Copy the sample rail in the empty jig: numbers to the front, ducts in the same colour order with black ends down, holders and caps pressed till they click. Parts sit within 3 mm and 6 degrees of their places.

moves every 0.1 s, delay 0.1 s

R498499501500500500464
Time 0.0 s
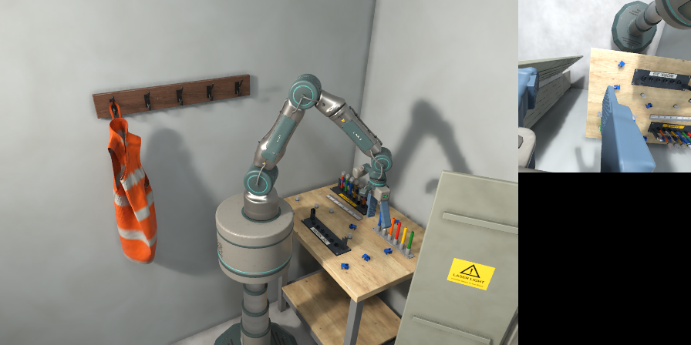C529 R610719553499600500471500596090e538595573

R499495507500501500500
R500489516500502500500
R503487533500505499500
R504492553500510499500
R506499567501514499500
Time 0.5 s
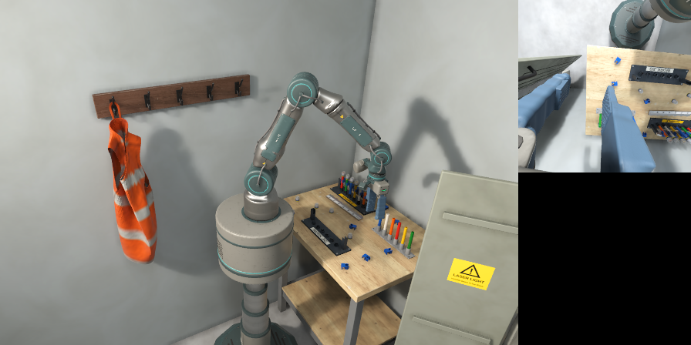C529 R611716562500600500476500597054e537594575

R506504571501516499500
R506507570502518499500
R505508570502519499500
R506508570502521499500
R506509570502521499500
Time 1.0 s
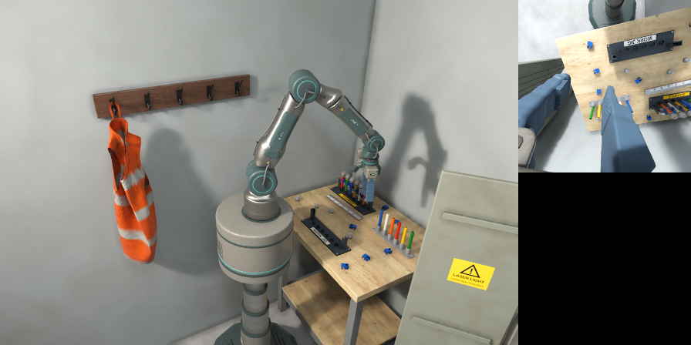C529 R614719597501600500506500600054e539595587

R507509570502522499500
R506509570503522499500
R506508570503523498500
R506508570503523498500
R506509570503522499500
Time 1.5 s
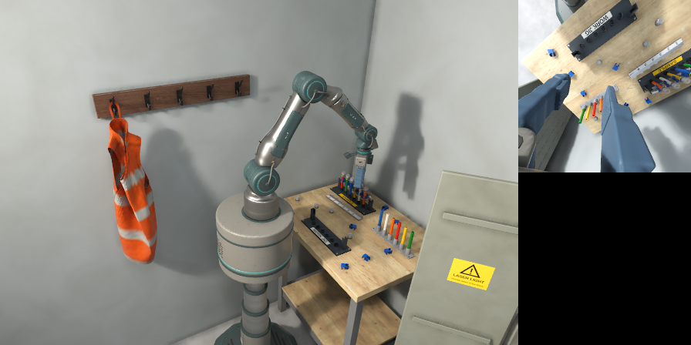C529 R617724632503600501544498590054e545599601

R507509569503521499500
R507509569503521499500
R507509569503520499500
R506511568502519499500
R507512568502517499500
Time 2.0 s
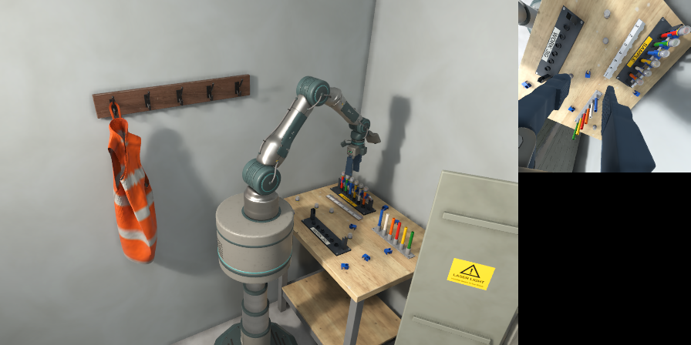C529 R620728667505600502573495568054e552609618

R506515563502515499500
R506517555503512499500
R504517539502508499500
R503514521
R501510508
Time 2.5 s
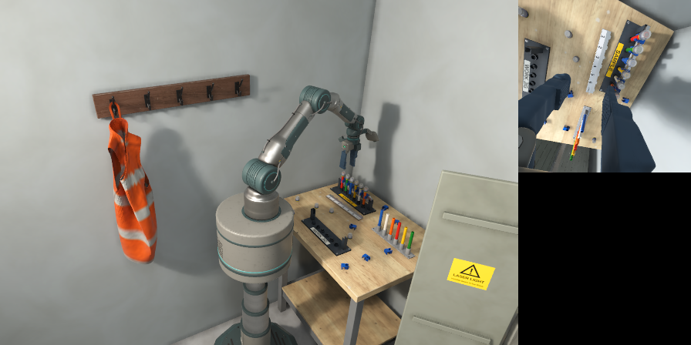C529 R623737694506600502586494551054e557623636

hold
R499500499501500500500
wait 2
R500499498
hold
R499498497
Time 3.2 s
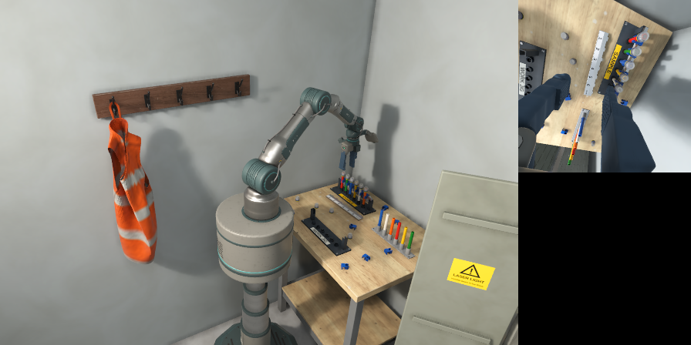C529 R623739696506600503586493551054e558626638

R499497496
hold
hold
R499499499
hold
hold
